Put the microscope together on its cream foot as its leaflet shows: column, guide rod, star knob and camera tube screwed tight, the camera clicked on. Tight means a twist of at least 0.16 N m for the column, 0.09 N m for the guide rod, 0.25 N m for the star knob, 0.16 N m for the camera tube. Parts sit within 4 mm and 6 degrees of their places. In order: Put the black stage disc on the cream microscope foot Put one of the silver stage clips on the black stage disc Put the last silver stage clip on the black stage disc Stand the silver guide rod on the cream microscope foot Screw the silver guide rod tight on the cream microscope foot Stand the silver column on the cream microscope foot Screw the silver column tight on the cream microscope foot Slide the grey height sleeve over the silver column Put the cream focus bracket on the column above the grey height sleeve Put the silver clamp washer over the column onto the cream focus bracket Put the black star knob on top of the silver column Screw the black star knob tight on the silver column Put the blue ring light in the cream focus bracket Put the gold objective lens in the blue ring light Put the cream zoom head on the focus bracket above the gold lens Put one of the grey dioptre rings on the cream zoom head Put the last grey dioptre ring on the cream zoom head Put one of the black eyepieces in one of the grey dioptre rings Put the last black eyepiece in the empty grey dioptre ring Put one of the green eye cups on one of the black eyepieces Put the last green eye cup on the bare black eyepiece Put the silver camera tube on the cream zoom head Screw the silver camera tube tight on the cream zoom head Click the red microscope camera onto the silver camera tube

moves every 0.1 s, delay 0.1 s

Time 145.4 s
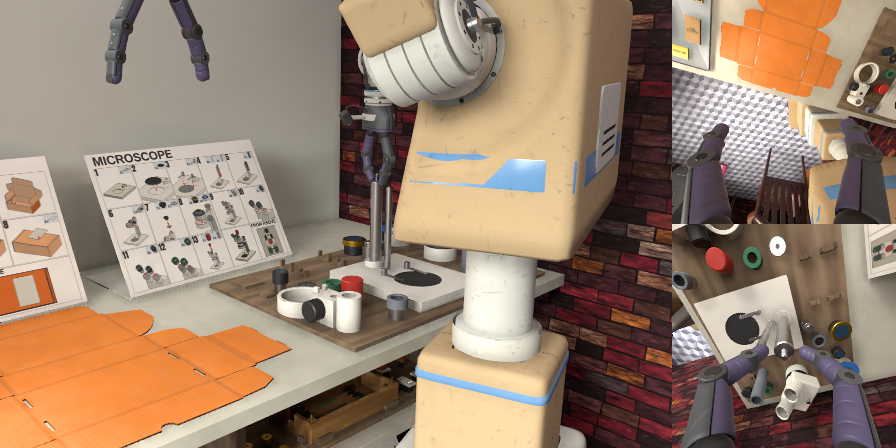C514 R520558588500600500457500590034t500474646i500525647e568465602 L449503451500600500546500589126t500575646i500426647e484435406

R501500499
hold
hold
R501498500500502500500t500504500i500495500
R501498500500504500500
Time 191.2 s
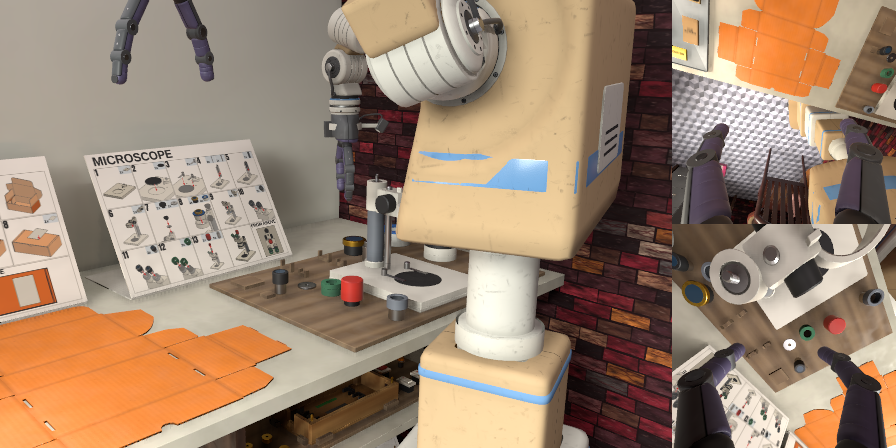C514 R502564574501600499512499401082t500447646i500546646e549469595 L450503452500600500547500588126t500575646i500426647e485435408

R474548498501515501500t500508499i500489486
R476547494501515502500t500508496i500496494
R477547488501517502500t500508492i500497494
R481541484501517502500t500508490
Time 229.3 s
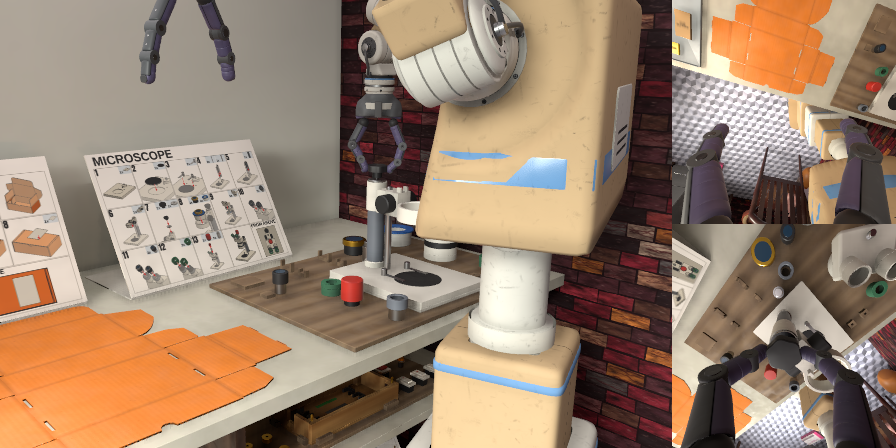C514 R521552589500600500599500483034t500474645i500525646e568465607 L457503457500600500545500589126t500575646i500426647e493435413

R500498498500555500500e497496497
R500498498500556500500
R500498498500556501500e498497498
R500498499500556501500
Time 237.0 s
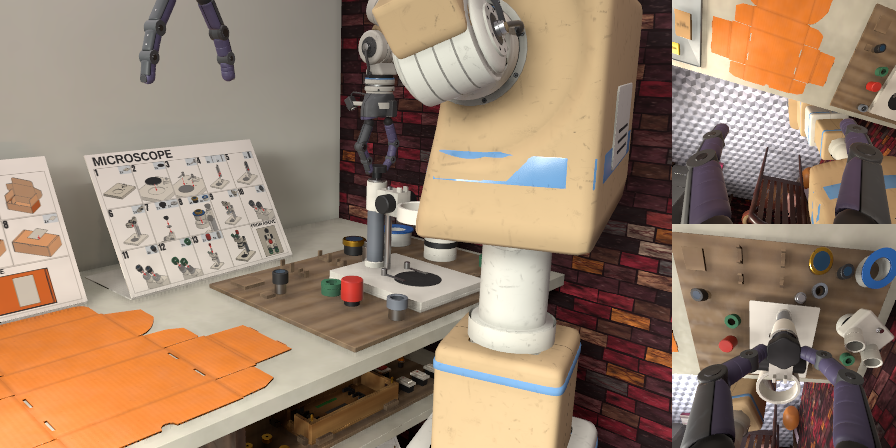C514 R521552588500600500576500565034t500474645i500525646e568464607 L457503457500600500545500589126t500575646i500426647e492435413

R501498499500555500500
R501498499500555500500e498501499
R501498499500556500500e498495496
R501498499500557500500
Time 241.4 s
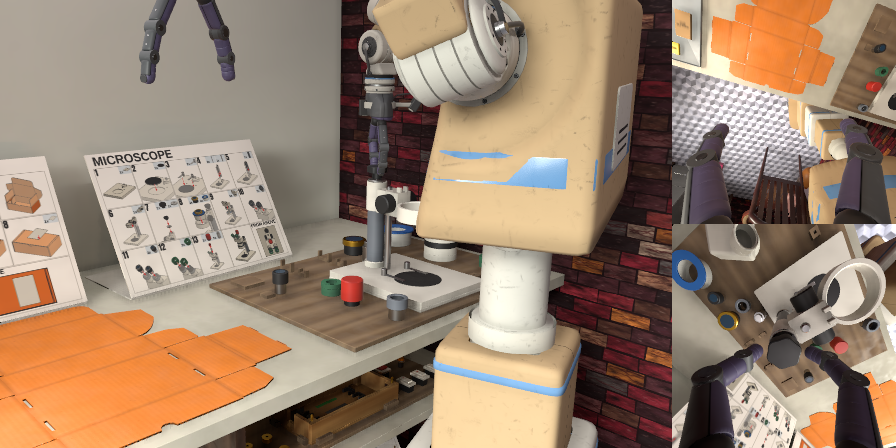C514 R521552588500600500527500404048t500467646i500532647e568461605 L457503457500600500545500589126t500575646i500426647e493435413

R501498499501445500500e498503501
R501499499500446500500
R501499499500445500500
R501499500500445500500
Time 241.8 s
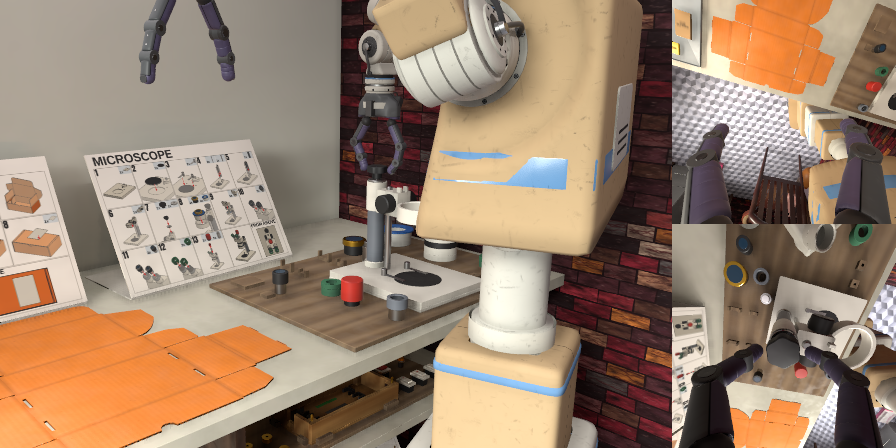C514 R521552588500600500587500451048t500467646i500532647e568462606 L457503456500600500545500589126t500575646i500426647e493435413

R501498499501445500500
R501499499501445500500e498503501
R501499499500445500500
R501499500500444500500
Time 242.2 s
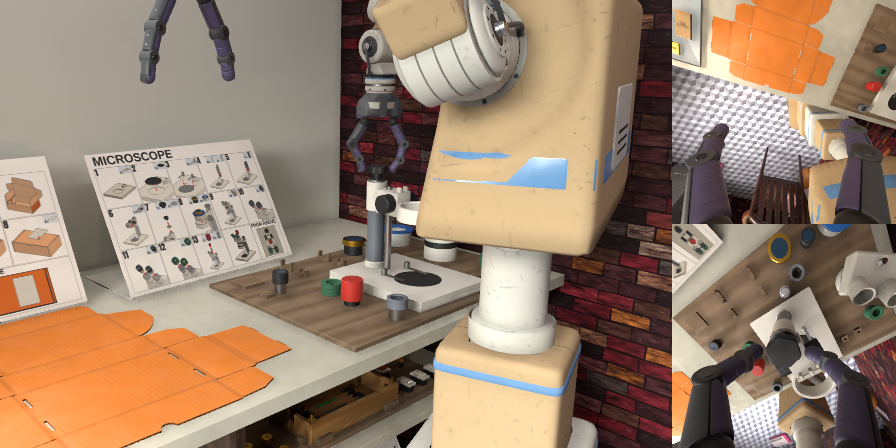C514 R521552588500600501597500526048t500467646i500532647e568461605 L457503456500600500545500589126t500575646i500426647e493435413

R501498500500444500500
R501498499500445500500
R501499499500446500500e498503501
R501499499500445500500
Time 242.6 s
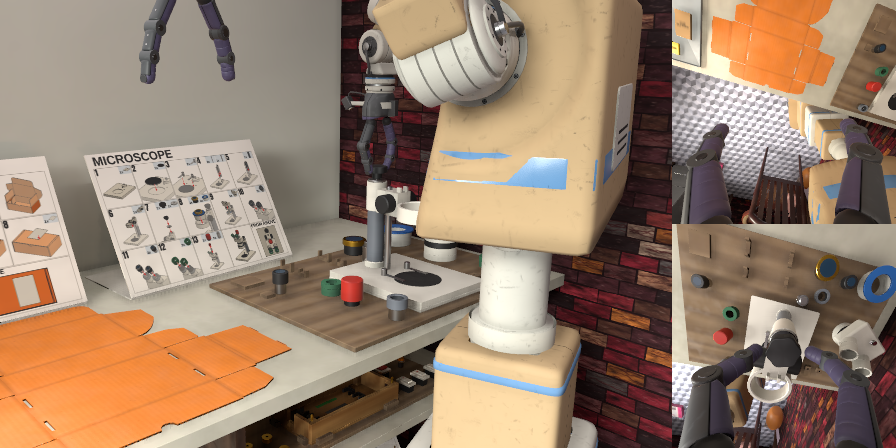C514 R521552588500600500549500587048t500467646i500532647e569461605 L457503457500600500545500589126t500575646i500426647e493435413

R501499499500445500500
R500498499501445500500
R501498499501452500500
R501499499500460500500
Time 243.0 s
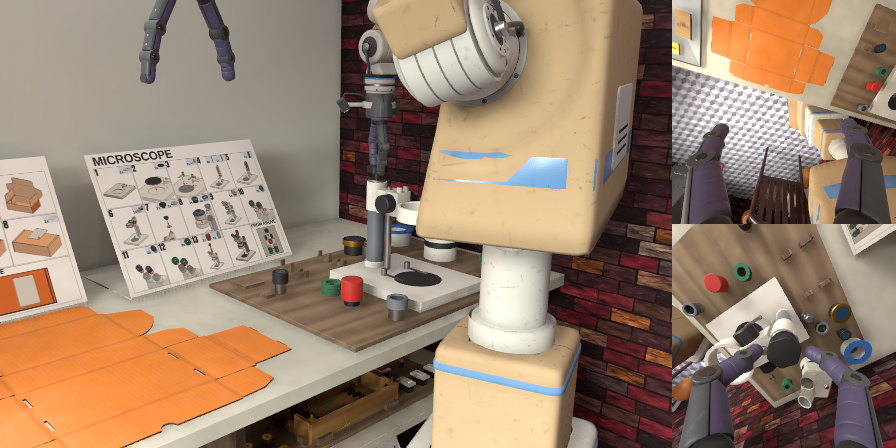C514 R520552588500600501475499597048t500467646i500532647e568461605 L457503457500600500545500589126t500575646i500426647e493435413

R501499499500475500500
hold
hold
hold
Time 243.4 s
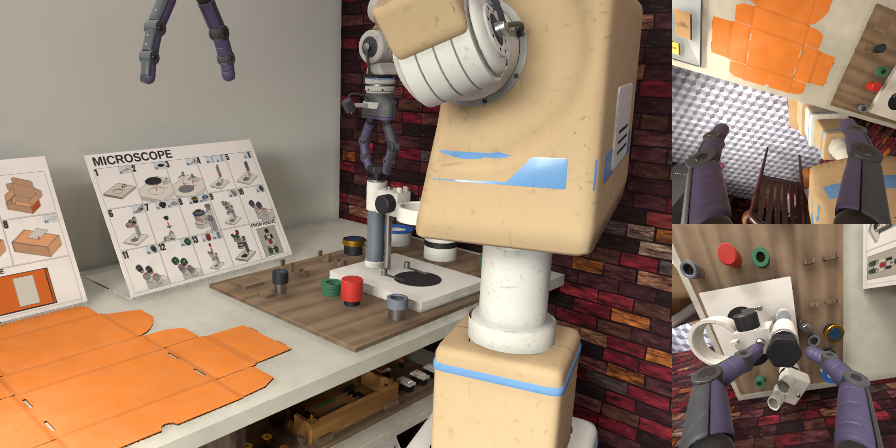C514 R521552588500600500448499585048t500467646i500532647e568460605 L457503457500600500545500589126t500575646i500426647e493435413

R501499499500502500500t500504500i500495500
R501499499500505500500
R501499499500509500500t500504500i500495500
R501498499500514500500t500504500i500495500
R501498499500524500500t500504500i500495500
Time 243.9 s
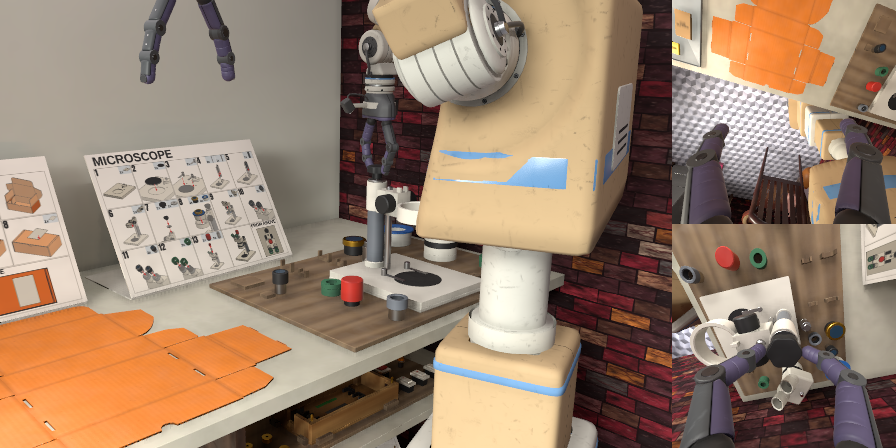C514 R521552588500600500454499589040t500471646i500528647e568461605 L457503457500600500545500589126t500575646i500426647e493435413

R501499499500534500500t500501500i500501500e499501500
R501499499500545500500t500508498i500487496
R501499499500552500500t500517494i500474490
R501499500500555501500t500523491i500464484
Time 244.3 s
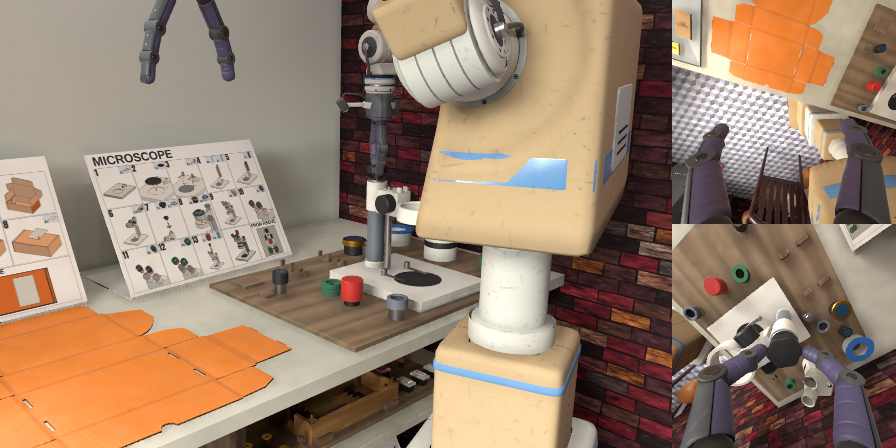C514 R521552588500600500497500600037t500473646i500527647e568461605 L457503456500600500545500589126t500575646i500426647e493435413

R501498500500556501500e499504502
R501498499500557500500t500523491
R501498499500555500500i500466485
R501498499500555500500
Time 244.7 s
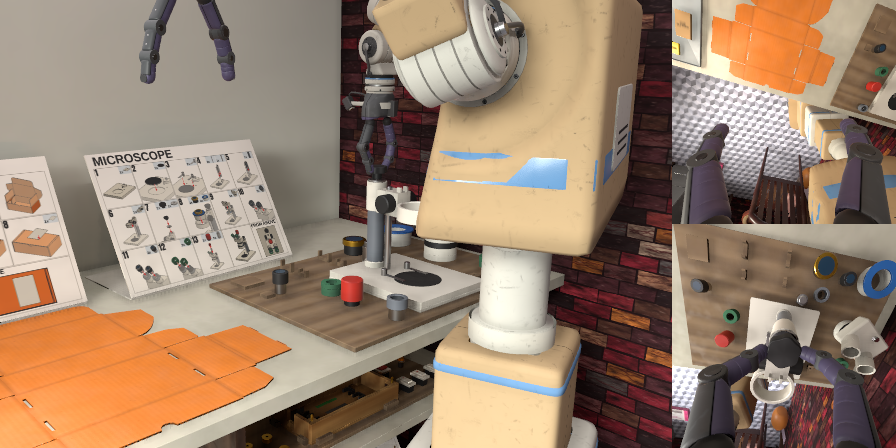C514 R521552588500600500569500573034t500474645i500525646e568463606 L457503457500600500545500589126t500575646i500426647e493435413

R501498499500556500500e498503501
R501498499500557500500
R501498499500557501500
R501498499500556501500e499501500
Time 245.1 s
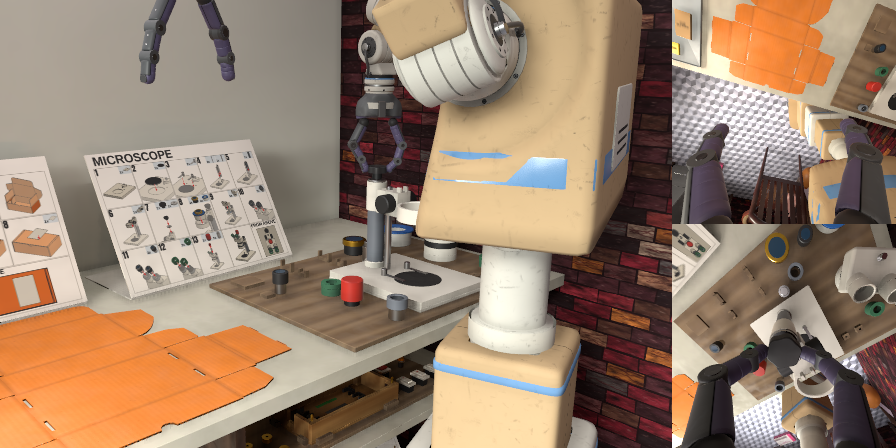C514 R520552588500600500600500503034t500474645i500525646e568465607 L457503457500600500545500589126t500575646i500426647e493435413

R501498499500555500500e498495497
R501498499500555500500
R501498499500557500500
R501498499500556500500e497503500
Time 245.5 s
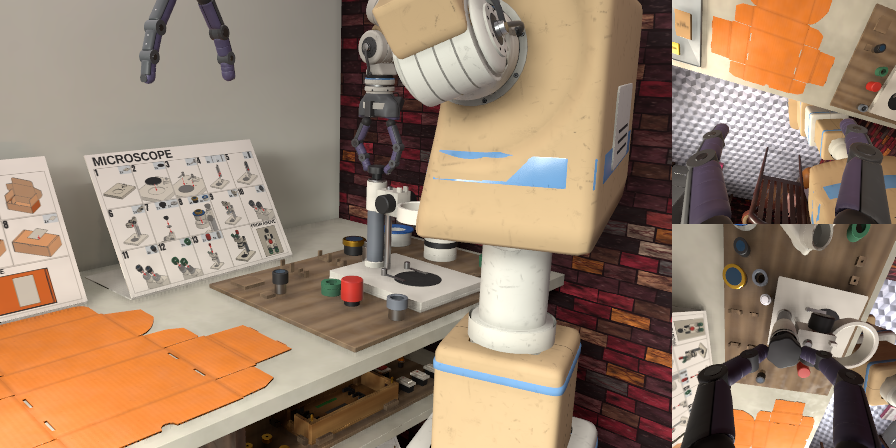C514 R520552588500600500573500431034t500474645i500525646e568465607 L457503457500600500545500589126t500575646i500426647e493435413

R501498499500556500500
R501498499500555500500e499495497
R501498499500556501500
R501498499500556501500
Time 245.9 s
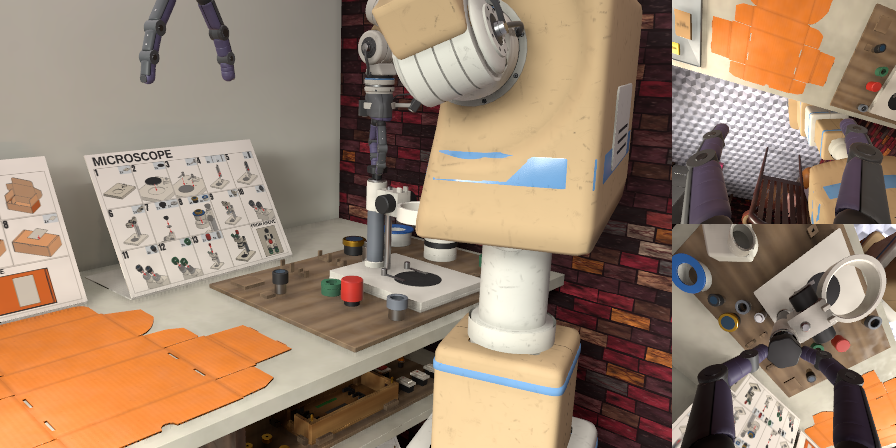C514 R520552588500600500503500400034t500474645i500525646e568465608 L457503457500600500545500589126t500575646i500426647e493435413

R501498499500557500500e498503501
R501498499500556500500
R501498499500555500500e499495497
R501498499500556501500
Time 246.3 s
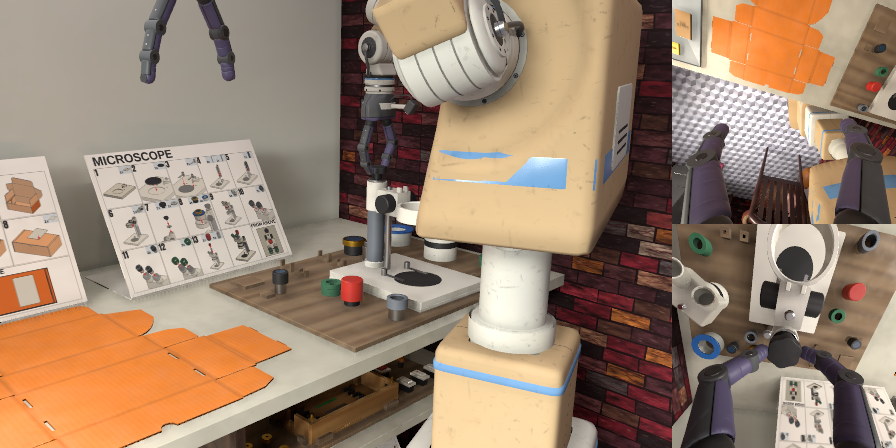C514 R520552588500600501432500427034t500474645i500525646e568466608 L457503457500600500545500589126t500575646i500426647e493435413

R501497499500556501500
R501497499499557500500e499503501
R501498499499556500500
R501497499500550500500
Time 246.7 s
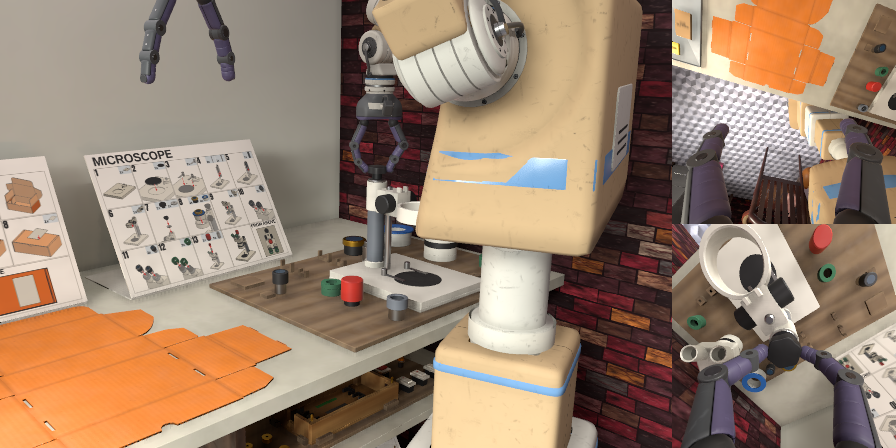C514 R521552588500600500400500497034t500474645i500525646e568466608 L457503457500600500545500589126t500575646i500426647e493435413

R501497499500541501500
R501498499500525500500
hold
hold
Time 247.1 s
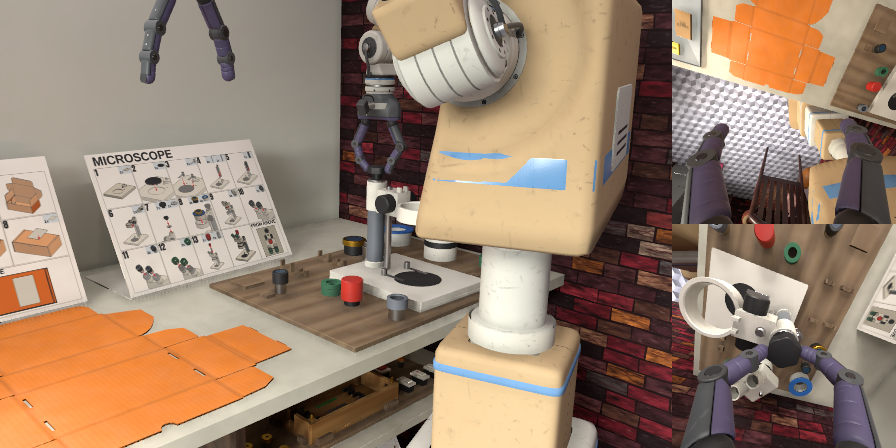C514 R521552588500600500414500551034t500474645i500525646e568467609 L457503457500600500545500589126t500575646i500426647e493435413

hold
R501497499501498501500t500512496i500482494
R501497499500496501500t500501500i500499500
R501498499500490500500t500498500i500502500
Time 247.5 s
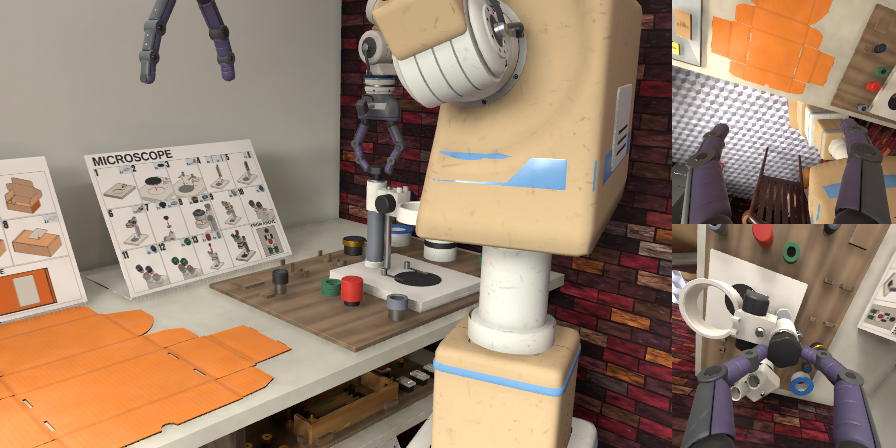C514 R521552588499600501414499551035t500474645i500525646e568467608 L457503457500600500545500589126t500575646i500426647e493435413

R501498499500483500500t500496500i500504500e498495497
R501498499500473500500t500495500i500505500
R501498499500464500500t500495500i500505500
R501499499501456500500t500497500i500503500
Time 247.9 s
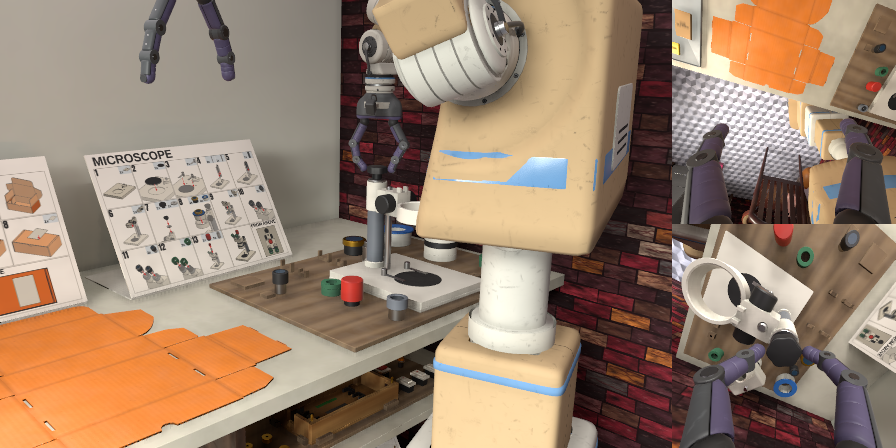C514 R521552588500600500403500524045t500469646i500530646e568466608 L457503457500600500545500589126t500575646i500426647e493435413

R501499499501449500500
R501499499500445500500e498495496
R501499499500445499500
R501498499501445499500
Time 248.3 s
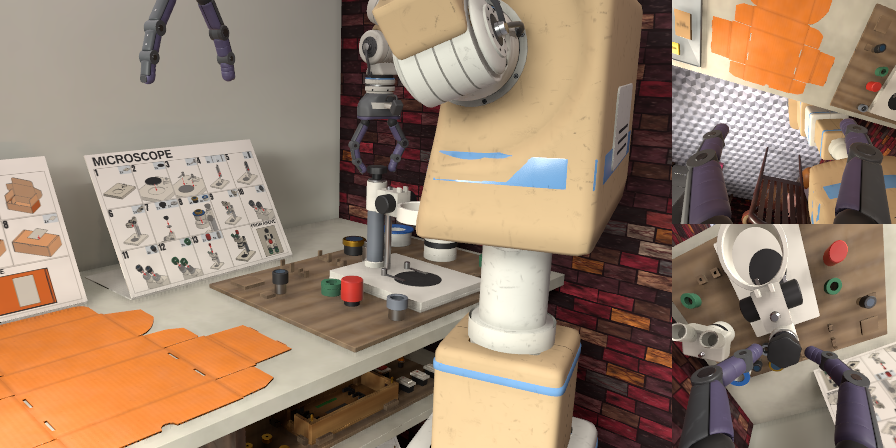C514 R521552588500600500411500455049t500467646i500532646e568465607 L457503457500600500545500589126t500575646i500426647e493435413

R501498499500444500500
R501499499500445500500e499495497
R501499499500445500500
R501498499501444500500
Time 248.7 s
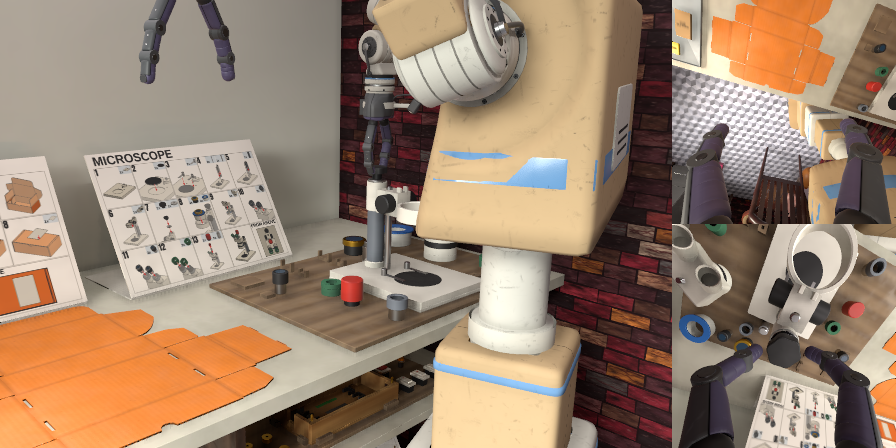C514 R521552588500600500468500405049t500467646i500532646e568463606 L457503457500600500545500589126t500575646i500426647e493435413

R501498499500444500500
R501499499500444500500e498495496
R501499499500446500500e498500499
R501498500501446500500
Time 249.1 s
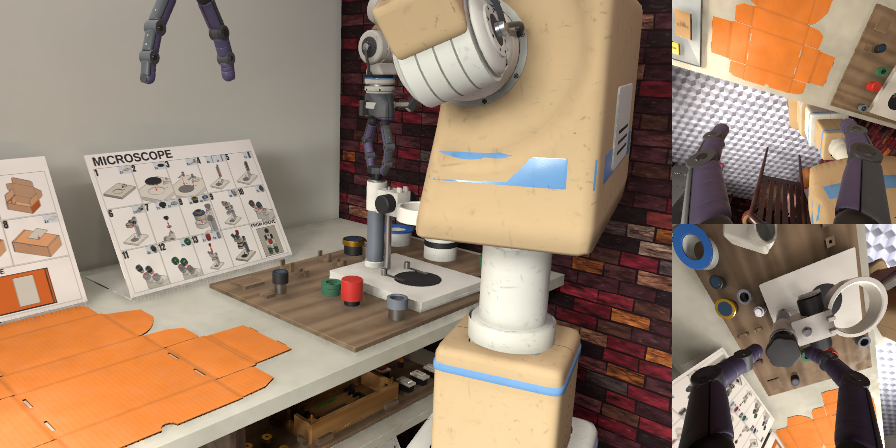C514 R521552588500600500545500411049t500467646i500532646e568461605 L457503457500600500545500589126t500575646i500426647e493435413

R501499500501445500500
R501499499501445500500
R501499499500444500500
R501498499500444500500e499503501
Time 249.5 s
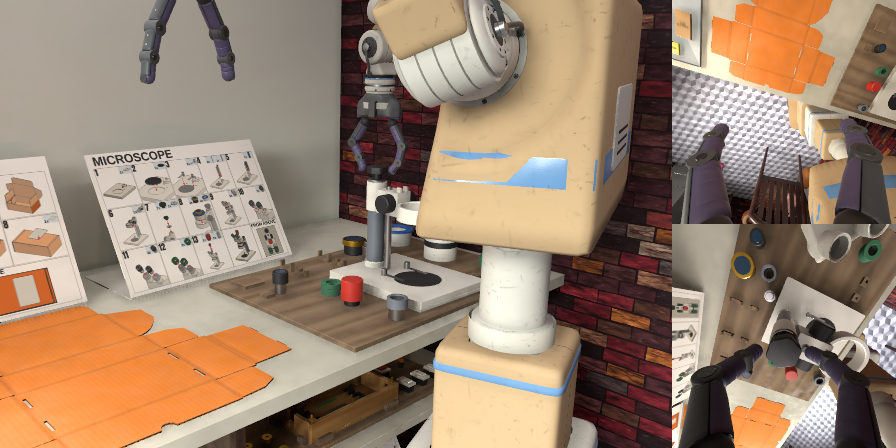C514 R521552588500600500595500468049t500467646i500532646e568461605 L457503457500600500545500589126t500575646i500426647e493435413

R501498499500445500500
R501499499500444500500
R501499499500445500500
R501498499500445500500e498502501
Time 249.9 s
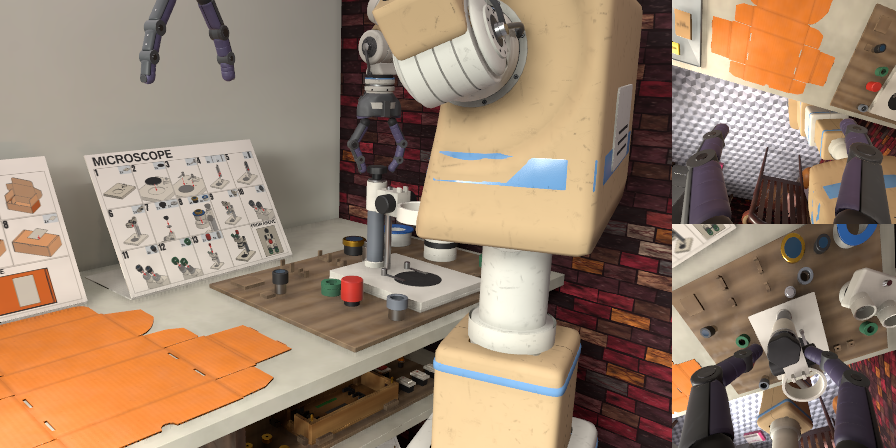C514 R521552588500600500590500544049t500467646i500532646e568461605 L457503457500600500545500589126t500575646i500426647e493435413

R501498499501445500500
R501499500501444500500
R501499500500444500500
R501498499500445500500
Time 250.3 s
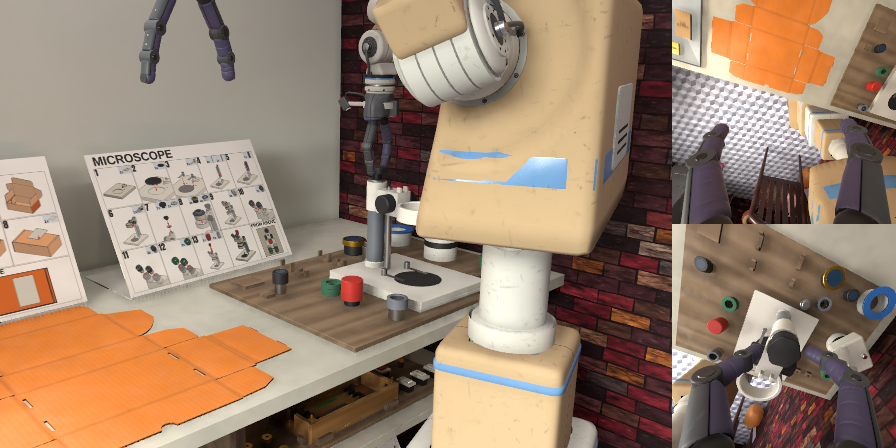C514 R521552588500600501533499594049t500467646i500532646e568461605 L457503457500600500545500589126t500575646i500426647e492435413

R501498499500446500500
R501499499500452500500
R501499499500459500500e498495496
R501499499500476500500
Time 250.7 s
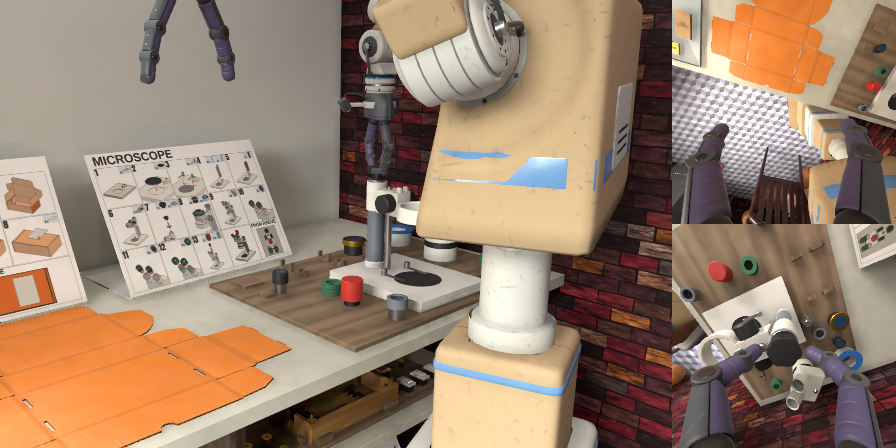C514 R521552588500600500463500593049t500467646i500532646e569460605 L457503456500600500545500589126t500575646i500426647e493435413

hold
hold
hold
hold
R501499499500502500500t500504500i500495500
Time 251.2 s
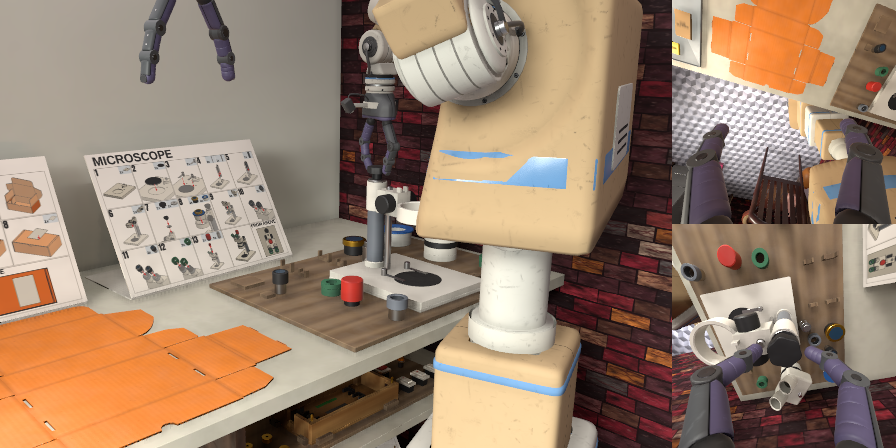C514 R521552588500600500450500586049t500467646i500532646e568459604 L457503457500600500545500589126t500575646i500426647e492435413

R501499499500505500500
R501498500500509500500t500504500i500495500
R501498500500514500500t500504500i500495500
R501499499500524500500t500504500i500495500
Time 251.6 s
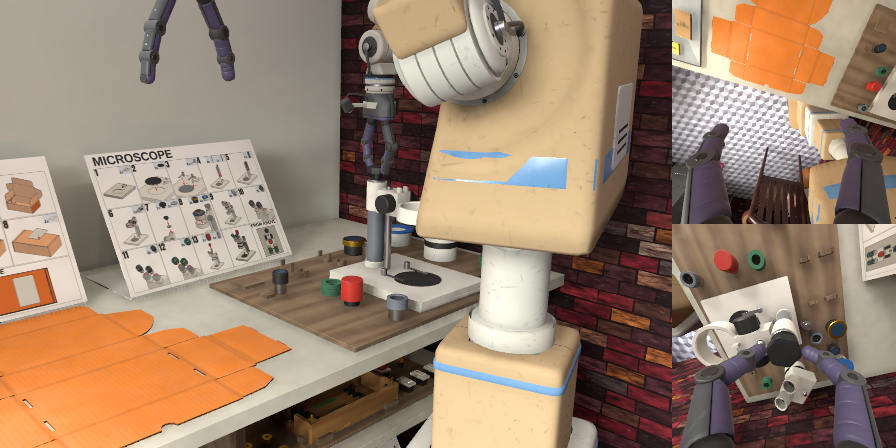C514 R521552588500600500458500591040t500471646i500528646e568459604 L457503457500600500545500589126t500575646i500426647e492435413

R501499499500536500500t500504500i500501500
R501499499500547500500t500507498i500488496
R501499499500554500500t500516495i500474491
R500499499500557500500t500523491i500464484e498503501
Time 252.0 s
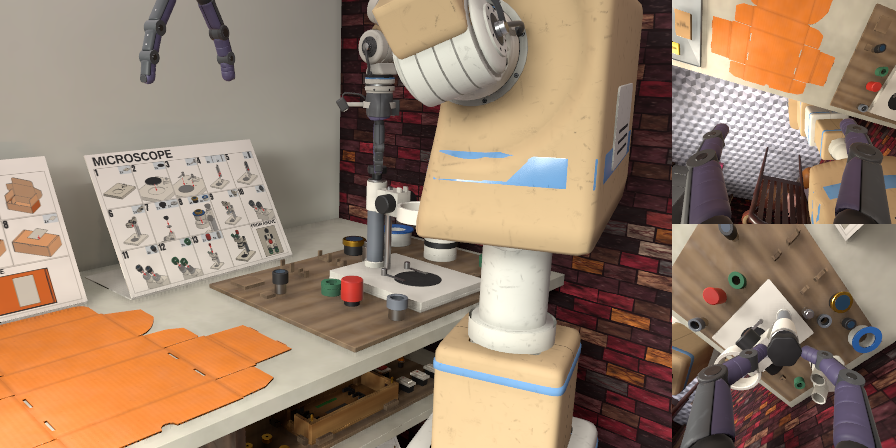C514 R521552588500600500511500599036t500474646i500526646e568461605 L457503456500600500545500589126t500575646i500426647e492435413

R501498499500558500500i500466485
R501498499501559500500t500524491i500466485
R501498499501559500500
R501498499500560501500
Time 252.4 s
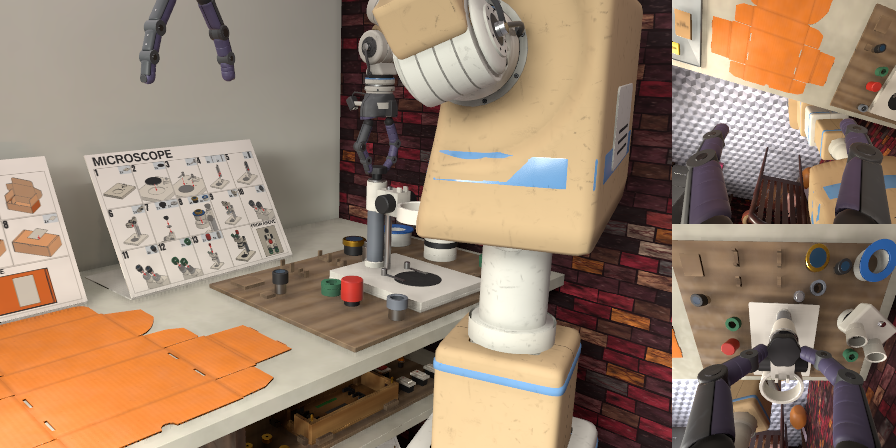C514 R521552588500600500581500559034t500474645i500525646e568463606 L457503457500600500545500589126t500575646i500426647e493435413

R501498499500558501500e499503501
R501498500500559500500
R501498500500560500500
R501498499500559500500
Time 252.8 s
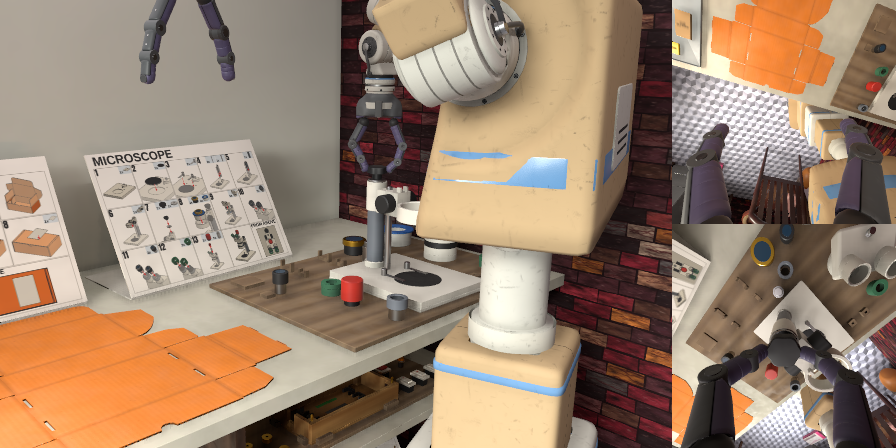C514 R521552588500600500598500481034t500474645i500525646e568465607 L457503456500600500545500589126t500575646i500426647e493435413

R501498499500558500500e498498498
R501498500500558500500e498494496
R501498500500559500500
R502498499500559500500
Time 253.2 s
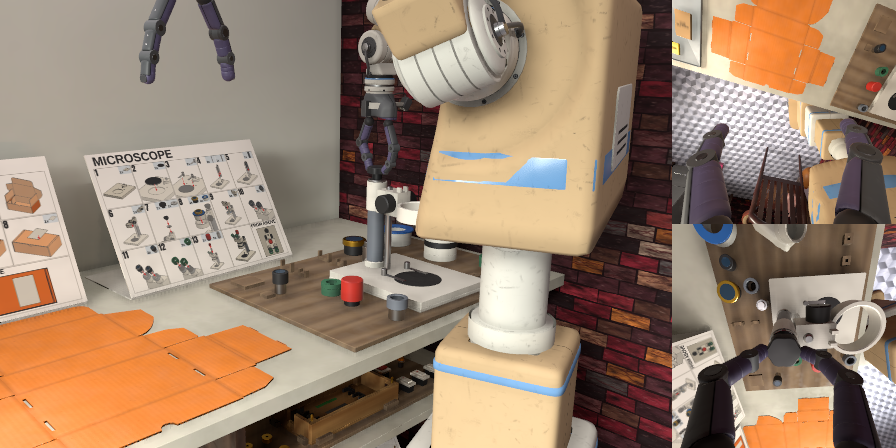C514 R520552588500600500552500415034t500474645i500525646e568465607 L457503456500600500545500589126t500575646i500426647e493435413

R502498499500559501500e499503501
R502498499500560501500e500496498
R502498499500558500500
R502498499500551500500e498499499
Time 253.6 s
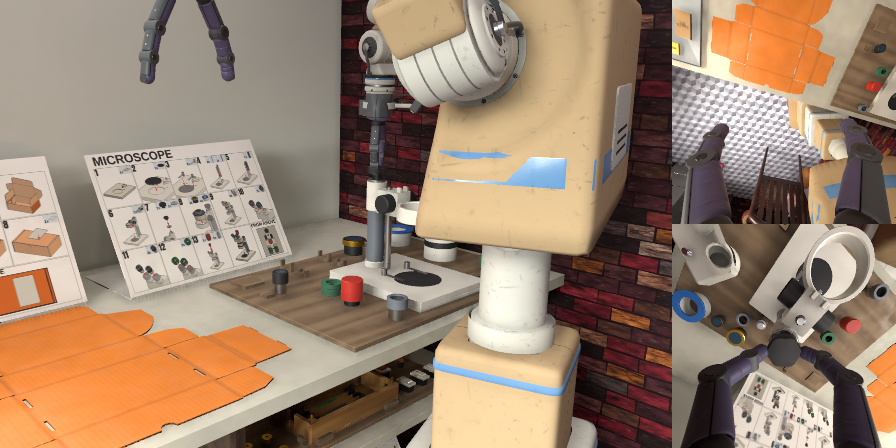C514 R520552588499600501472500404034t500474645i500525646e568465608 L457503457500600500545500589126t500575646i500426647e493435413

R502498499499544500500
R502498499500538500500
R502498499500534500500
R501498499500532500500
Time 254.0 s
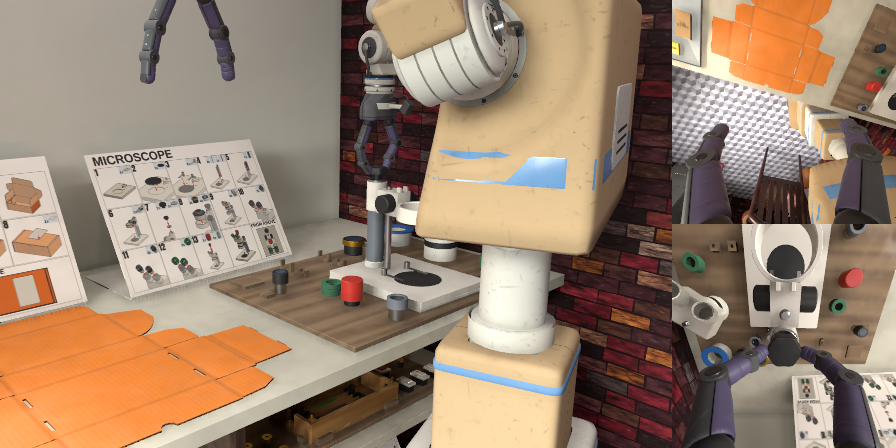C514 R520552589500600501422500437034t500475645i500525646e568466608 L457503457500600500545500589126t500575646i500426647e493435412

R501498499500532500500e499496498
R501498498500531500500e498492495
R501498498500531500500
R501498499500531500500
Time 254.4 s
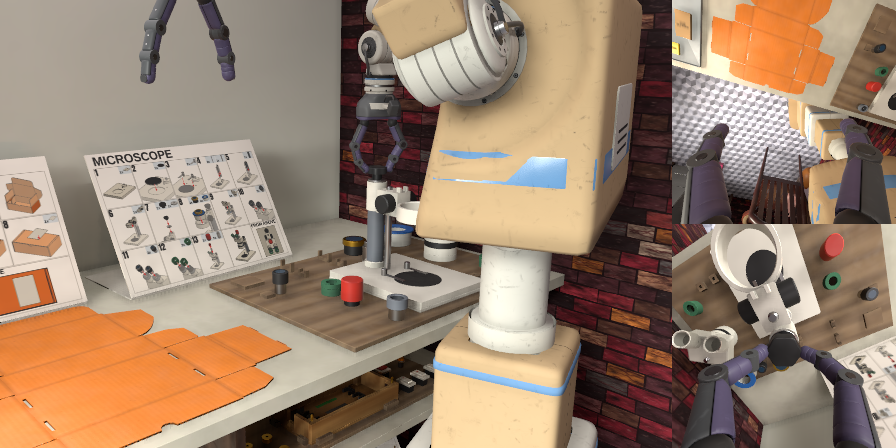C514 R520552589500600501403500477034t500475645i500525646e568465607 L457503457500600500545500589126t500575646i500426647e493435413

R501498499500532501500
R501498498500532501500
R501498498500532500500e499500500
R501498499500531500500
